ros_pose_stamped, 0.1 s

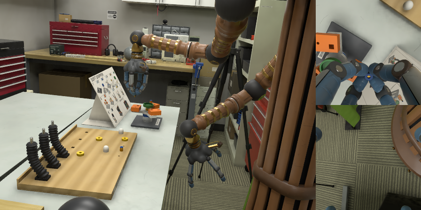R 361 17 620, 5 -52 -85, -13 84 -52, 195, tips 0 -110 179, 109 0 179, 0 109 179, -109 0 179. L 733 247 943, -1 0 -100, -65 76 1, 8, tips 0 14 178, 13 0 178, 0 -13 178, -15 0 178. Base. Camera -601 907 1311, 82 -50 -28, -50 -86 7
right_pose: {position: {x: 0.3607, y: 0.0166, z: 0.6196}, orientation: {x: -0.071, y: 0.960, z: -0.270, w: 0.004}}
right_gripper: {position: 0.1954}
right_thumb: {thumb_x: 0.0000, thumb_y: -0.1096, thumb_z: 0.1789}
right_index: {index_x: 0.1094, index_y: 0.0000, index_z: 0.1790}
right_middle: {middle_x: 0.0000, middle_y: 0.1094, middle_z: 0.1790}
right_ring: {ring_x: -0.1094, ring_y: 0.0000, ring_z: 0.1790}
left_pose: {position: {x: 0.7331, y: 0.2467, z: 0.9428}, orientation: {x: 0.348, y: -0.938, z: -0.004, w: 0.004}}
left_gripper: {position: 0.0078}
left_thumb: {thumb_x: 0.0000, thumb_y: 0.0139, thumb_z: 0.1781}
left_index: {index_x: 0.0129, index_y: -0.0003, index_z: 0.1781}
left_middle: {middle_x: 0.0004, middle_y: -0.0135, middle_z: 0.1779}
left_ring: {ring_x: -0.0148, ring_y: 0.0003, ring_z: 0.1778}
base: {forward: 0.0000, left: 0.0000, turn_left: 0.000}

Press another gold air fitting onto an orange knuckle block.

right_pose: {position: {x: 0.3606, y: 0.0168, z: 0.6197}, orientation: {x: -0.071, y: 0.960, z: -0.270, w: 0.004}}
left_pose: {position: {x: 0.7645, y: 0.2255, z: 0.9410}, orientation: {x: 0.307, y: -0.952, z: -0.002, w: -0.001}}
left_gripper: {position: 0.0000}
left_thumb: {thumb_x: 0.0000, thumb_y: 0.0033, thumb_z: 0.1722}
left_index: {index_x: -0.0049, index_y: -0.0001, index_z: 0.1672}
left_middle: {middle_x: 0.0002, middle_y: 0.0037, middle_z: 0.1675}
left_ring: {ring_x: 0.0021, ring_y: -0.0005, ring_z: 0.1676}
base: {forward: -0.0001, left: 0.0000, turn_left: 0.000}
